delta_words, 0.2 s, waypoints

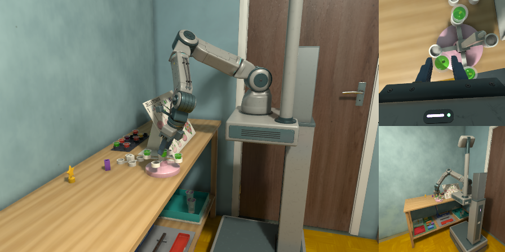R -106 406 1089, -39 91 17, 40 0 92, 38. Base. Camera 525, 0 27 96, 100 0 0

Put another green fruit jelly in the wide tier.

R left 5 down 2 near 1 tipaway 0 close 2 B500500500
